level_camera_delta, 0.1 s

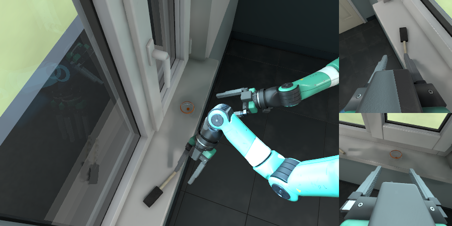R 153 820 467, -84 51 15, 17 0 98, 80. L 16 815 209, -42 78 -46, -74 0 67, 48. Base. Camera 1866, -4 88 47, 100 4 0

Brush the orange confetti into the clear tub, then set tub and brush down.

done
